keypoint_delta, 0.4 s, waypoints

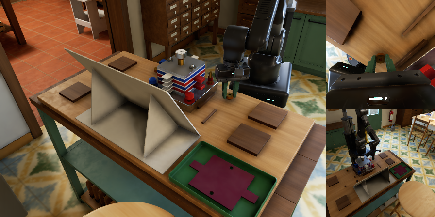R 214 599 822, 0 100 0, -100 0 -9, 27. Base. Camera 645, -4 62 78, 100 6 0

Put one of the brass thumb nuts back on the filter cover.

R482435505470500502526500498 B500500500
